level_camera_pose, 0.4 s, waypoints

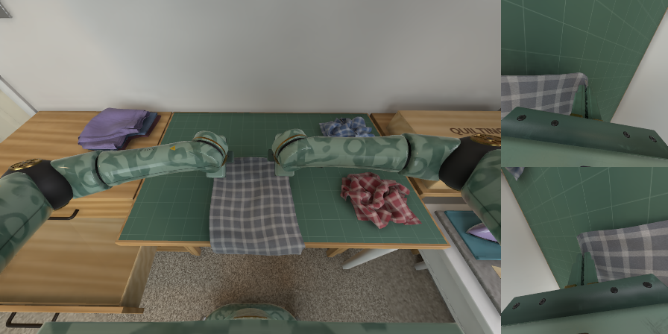R 92 457 398, 0 80 60, 0 60 -80, 2. L -92 461 396, 1 80 59, 1 -59 80, 2. Base. Head 0 52. Camera 1323, 0 78 62, 100 0 0
R523614350500580560500560420002 L477615349501580559501441580002 B500500500 E500500

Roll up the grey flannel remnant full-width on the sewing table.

R523620363500570571500571430000 L477621362502570571501429570000
